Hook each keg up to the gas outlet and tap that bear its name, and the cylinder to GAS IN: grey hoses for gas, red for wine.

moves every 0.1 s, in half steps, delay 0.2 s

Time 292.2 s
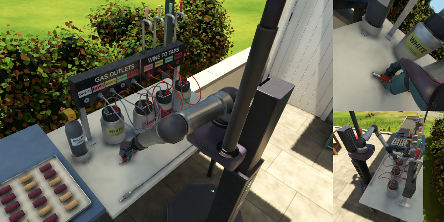C539 R459748450496600496430500571011t514534624i524560625m506559624r491540561l480539555e514629386

hold
R522484488502502498500t503524490i498487495m499490495r499501498l500501499
R542468472502508496500t503525490i498486495m499489495
R560450456502518490500l500501499
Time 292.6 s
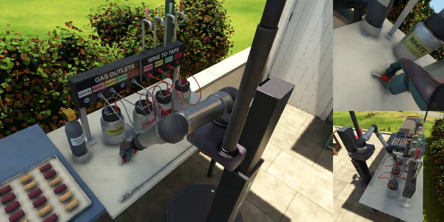C539 R460748450496600496430500571011t515534624i524560625m507559624r491540558l479539553e514629386

R568444448502530484500t504526489i497487495r500502499l500501499
R568444450502538480500
R566446454504542478500e516390536
R564448460504544476500
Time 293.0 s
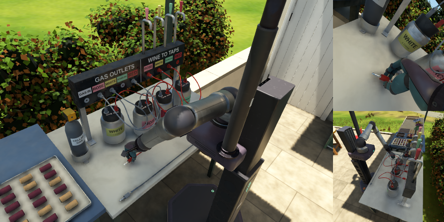C539 R470739442503600497441504580010t514535624i524560625m506559624r490542556l478541551e520614385

R560448466506544476500
R560450472506544476500
R560450478506544476500
R562450484506544476500
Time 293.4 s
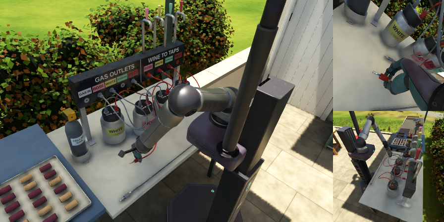C539 R479732437513599498460507591010t514535624i523561625m506559624r490542556l478541551e521602390

R562450488506544476500
R566450494508546476500
R566448502508546476500
R570444508510546478500
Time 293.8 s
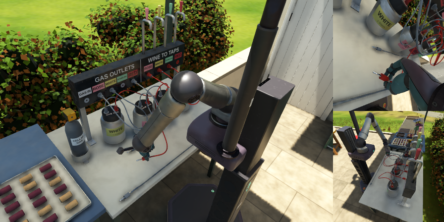C539 R490724434525597497485507599010t514535624i523561625m506559624r490542556l478541551e523594395

R574442516510546478500
R580440526512546478500
R584436536512544480500
R590432548512544480500
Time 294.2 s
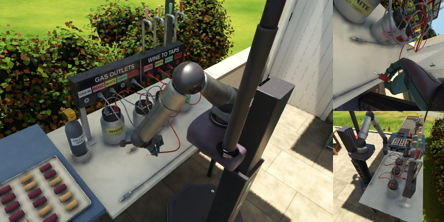C539 R503714436537593494515501599010t514535624i523561625m506559624r490542556l478541551e524587400

R594428558514544482500
R596426568514542484500
R598426574514540486500
R596428580514536490500
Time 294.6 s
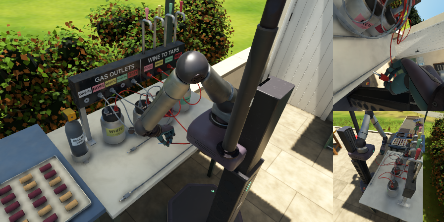C539 R519702444544589490538491592010t514535624i523561625m506559624r490542556l478541551e527580406

R594428584514534492500
R592430588514530494500
R590432592514526496500
R588434596514524498500
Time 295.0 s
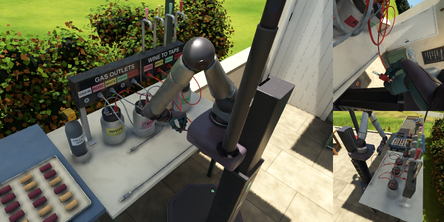C539 R532692456546588488553483583010t514535624i523561625m506559624r490542556l478541551e531574411

R586434598512522500500
R582436602512518502500
R580436606512516504500
R576438608512514506500
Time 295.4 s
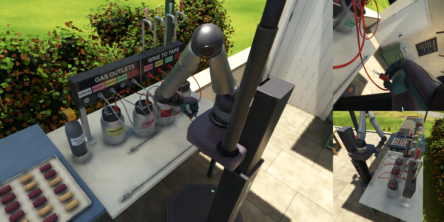C539 R546681472544589488564478573010t514535624i523561625m506558624r490542556l478541551e538566420

R572440612512512508500
R568442616510510510500
R564444620510508512500
R558448624510506514500
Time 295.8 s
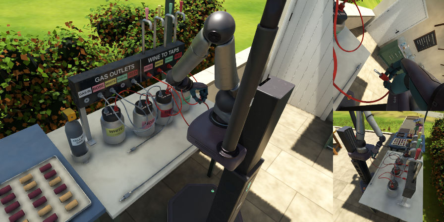C539 R558671490540591489571477566009t515535624i523561625m506557624r490542556l478541551e547559429

R552450628510506516500
R544454632510504520500
R533456636510502522500
R523460642508500524500
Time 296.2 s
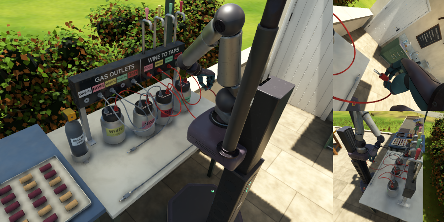C539 R567662510531595491576480561009t515535624i523561625m506557624r490542556l478541551e556555437

R515466644506498526500
R503474646506498528500
R491482648504498528500
R479492648504498528500
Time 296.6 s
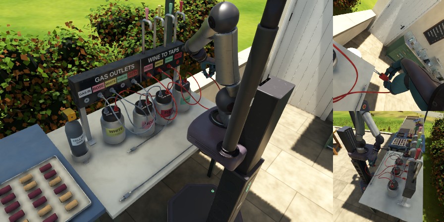C539 R570656535515599494579491560009t515535624i523561625m506557624r490542556l478541551e551556447

R469504646502498528500
R459516640502498528500
R450528634500498528500
R442540626500500524500
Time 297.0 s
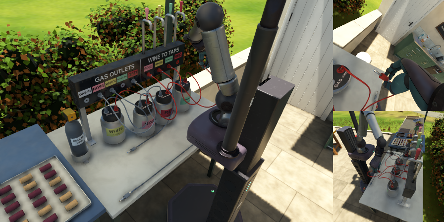C539 R566656556502600495580502560009t515535624i523561625m506557624r490542556l478541551e544560459

R436552620500500520500
R432562608500502516500
R430570598500502514500
R436570580500500510500
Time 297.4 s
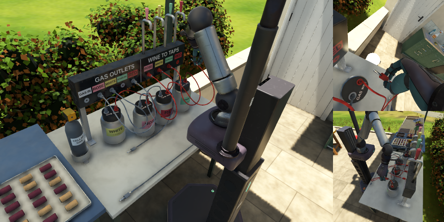C539 R557662576490599494579512560009t515535624i523561625m506557624r490542556l478541551e539568478

R444564562
R462544538
hold
hold
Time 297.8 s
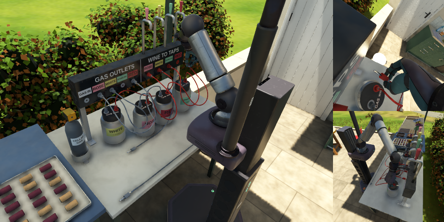C539 R546674590485599493579516559009t515535624i523561625m506557624r490542556l478541551e534581494

hold
hold
hold
hold
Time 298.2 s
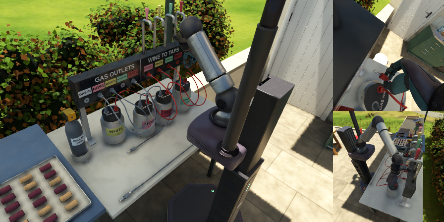C539 R545675591485599494579516559009t515535624i523561625m506557624r490542556l478541551e533582495

R500500496
hold
hold
hold
R494498506502492502500
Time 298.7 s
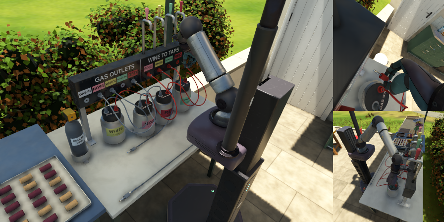C539 R545675590485599494579516559009t515535624i523561625m506557624r490542556l478541551e533582494

R488498514502482502500
R482496520502474502500
R482496520502474502500
R482498518502480502500
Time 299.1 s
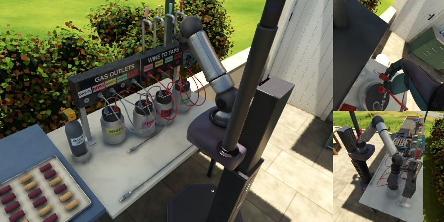C539 R543675592484599493574516565009t515535624i523561625m506557624r490542556l478541551e534582495

R484498516
R486500514
R488498512
hold
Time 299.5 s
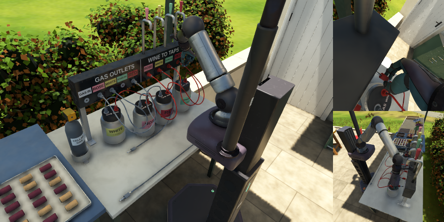C539 R541675595484598493568516572009t515535624i523561625m506557624r490542556l478541551e536582496

hold
hold
hold
R518498480
R536498460
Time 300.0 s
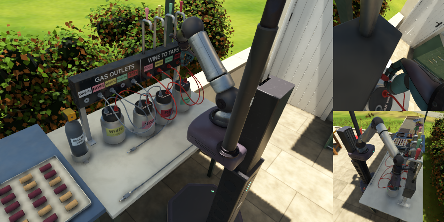C539 R540675596484598492568516572009t514535624i523561625m506558624r490542556l478541551e535583497

R538498458
R526498472
hold
hold
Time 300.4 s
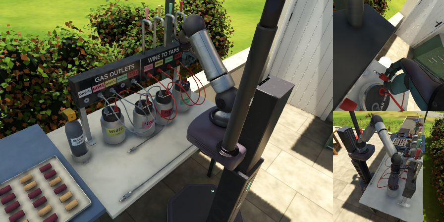C539 R544675592484598493568516572009t514535624i523561625m506558624r490542556l478541551e537580494

hold
hold
hold
hold
R504498498
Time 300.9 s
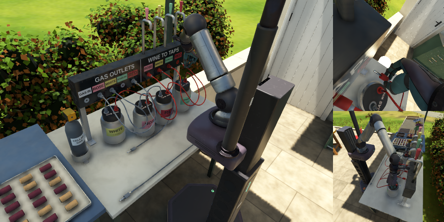C539 R545675591484598493568516572009t514535624i523561625m506558624r490542556l478541551e537579494

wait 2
R496498504502500502500
R490498510504500504500
R484498516504500504500
R484498516504500504500
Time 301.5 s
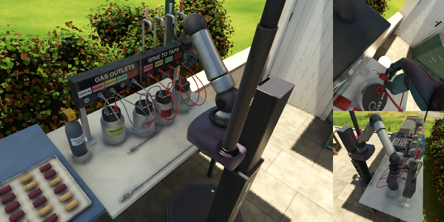C539 R545675591484598493568516572009t514535624i523561625m506558624r490542556l478541551e537579494

R484498516504500504500
R486498514
R486498514
R488498512
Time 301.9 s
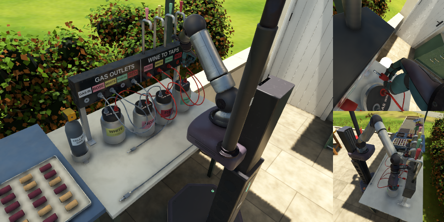C539 R542675594482598495567516572009t514535624i523561625m506558624r490542556l478541551e537580495

hold
R496498502
R498498500
hold
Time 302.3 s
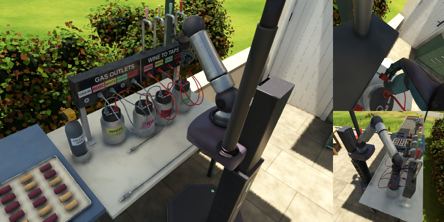C539 R540675596481598496567516572009t514535624i523561625m506558624r490542556l478541551e536581496

hold
R522498478
R540498460
R542498458
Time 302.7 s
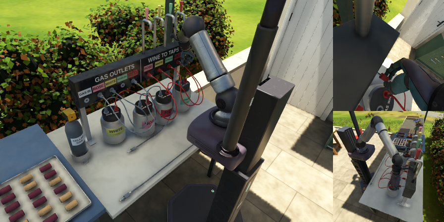C539 R540675596481598496567516572009t514535624i523561625m506558624r490542556l478541551e536581496

hold
hold
hold
hold
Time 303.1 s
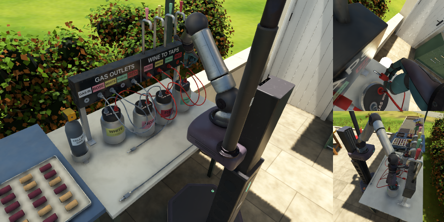C539 R545675591481598496567516572009t514535624i523561625m506558624r490542556l478541551e538577493

hold
hold
R494498506496502496500
R486498514490504490500
R480498520486504488500
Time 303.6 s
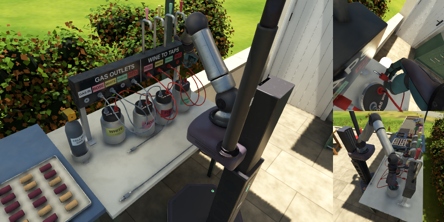C539 R545675591481598496567516572009t514535624i523561625m506558624r490542556l478541551e538577493

R480498520486504486500
R482498518
R484498514496502494500
R486500512
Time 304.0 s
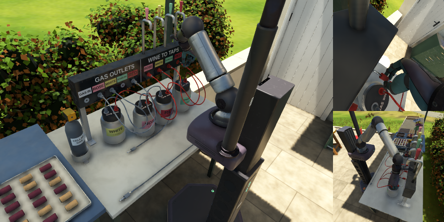C539 R542675594488599489570516570009t514535624i523561625m506558624r490542556l478541551e535582496

R488498512
R492500508
hold
hold
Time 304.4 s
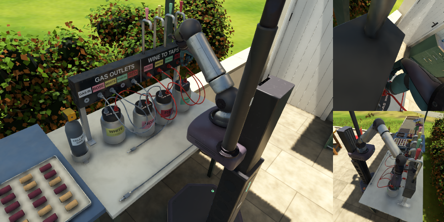C539 R540675596489599488571516569009t514535624i523561625m506558624r490542556l478541551e534585498

hold
R518496480
R538496460
R540496458
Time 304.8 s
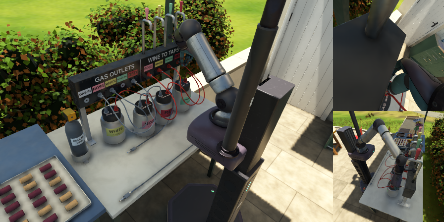C539 R540675596489599488571516569009t514535624i523561625m506558624r490542556l478541551e533586499

hold
hold
hold
hold
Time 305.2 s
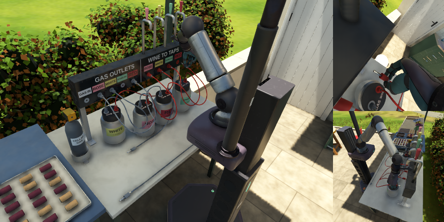C539 R545675591489599488570516569009t514535624i523561625m506558624r490542556l478541551e535581495

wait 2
R496498504502502502500
R490498510504504504500
R484498516506506506500
R484500518506506506500
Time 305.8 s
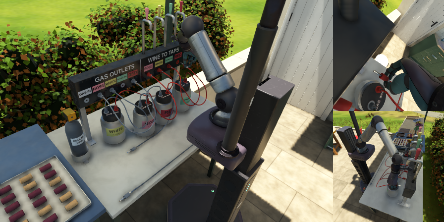C539 R545675591489599489571516569009t514535624i523561625m506558624r490542556l478541551e535582495

R484498516
R486498514
R488498512
R488500512500500502500
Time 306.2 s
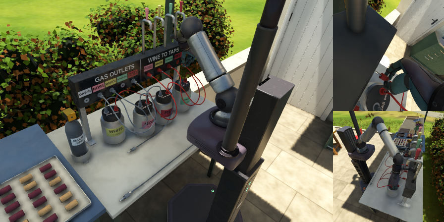C539 R542675594486599492572516567009t514535624i523561625m506558624r490542556l478541551e534583497

hold
hold
hold
hold
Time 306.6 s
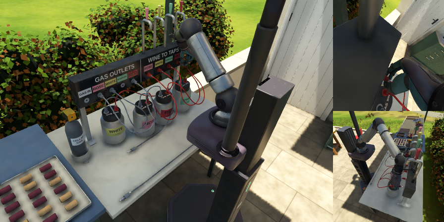C539 R540675596485599492572516567009t514535624i523561625m506558624r490542556l478541551e534585498

R520498480
R538498460
R540498458
hold
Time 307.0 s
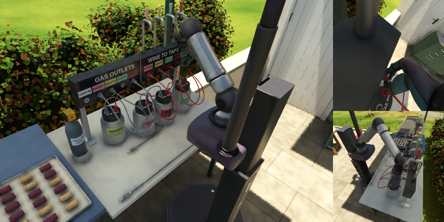C539 R541675595485599492572517567009t514535624i523561625m506558624r490542556l478541551e534584498

hold
R504498498
hold
hold
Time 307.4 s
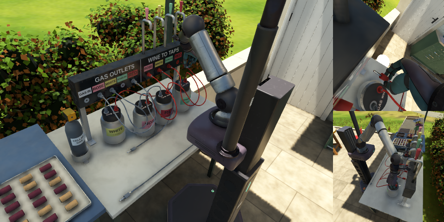C539 R545675591485598492572517567009t514535624i523561625m506558624r490542556l478541551e535580494

R502498498
R500498500
R494498506500496498500
R488498512498494498500
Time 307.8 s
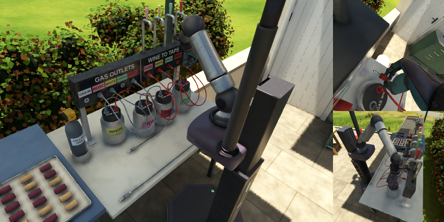C539 R545675591485599492572517567009t514535624i523561625m506558624r490542556l478541551e536580494

R482500516498490496500
R482500516496490496500
R482500516
R486498514
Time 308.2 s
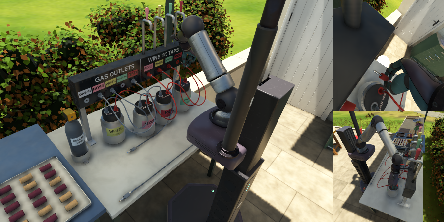C539 R543675593487599490570516570009t514535624i523561625m506558624r490542556l478541551e535581495

R486498514
R488498512
R492498508
R496498504
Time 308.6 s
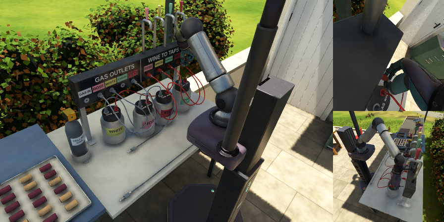C539 R540675596488599489568516571009t514535624i523561625m506558624r490542556l478541551e534584498

hold
hold
R520498478
R538498460
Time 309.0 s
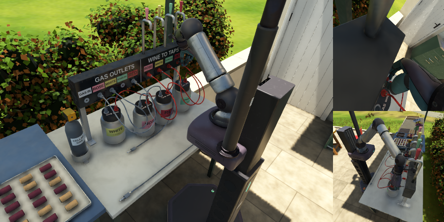C539 R540675596488599489568516571009t513535623i523561625m506558624r490542556l478541551e534585498

R540498458
hold
hold
hold
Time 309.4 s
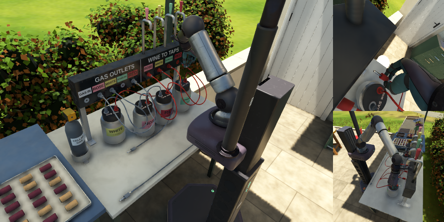C539 R545675591488599489568516571009t514535624i523561625m506558624r490542556l478541551e536581495

R502498498
hold
R500498500502500502500
R494498506506502506500
R488498512512502512500
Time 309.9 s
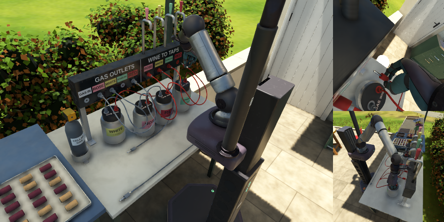C539 R545675591488599489568516571009t514535624i523561625m506558624r490542556l478541551e536580495

R486498516514504514500
R484498516512504512500
R486498514
R486498514
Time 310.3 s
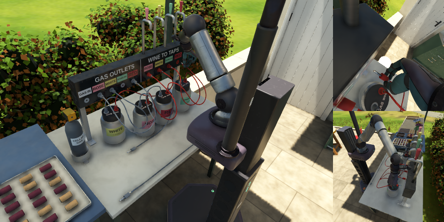C539 R543675593483598494568516571009t514535624i523561625m506558624r490542556l478541551e537580494

R488498512
R490498510
hold
hold
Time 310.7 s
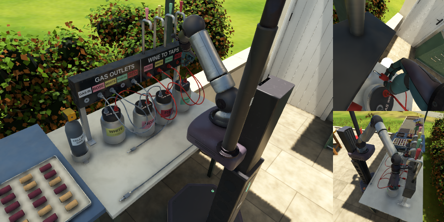C539 R540675595480598497569516571009t514535624i523561625m506558624r490542556l478541551e536581495

hold
hold
R498498502
R496498502
R492496506
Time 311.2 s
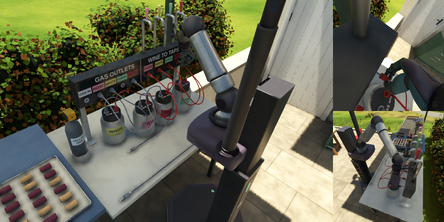C539 R540675596480598497569516571009t514535624i523561625m506558624r490542556l478541551e536581496

R488494510
R484494514
R480494516
R478496516500502500500
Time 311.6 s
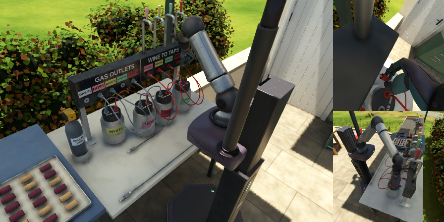C539 R539675597480598497569516571009t511536623i523561625m506559624r490542556l478541551e535582497

R480496514500504500500
R480494512500504500500
R482494510500504500500
R484496510
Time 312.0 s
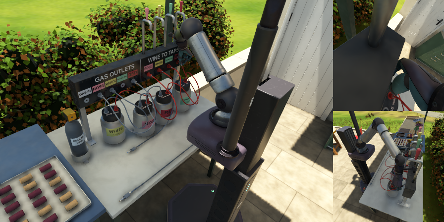C539 R536674600480598497570516570007t509537623i524560625m506559625r490542556l478541551e534584498

R486498510
R490498508
hold
hold
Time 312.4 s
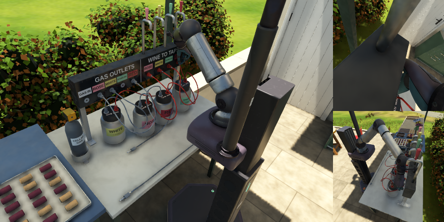C539 R533674601480598498570516569006t507538622i524559624m506559625r490542556l478541551e533586499

hold
hold
R496500502t513523491m499488494r500501499l500501500
R494502506
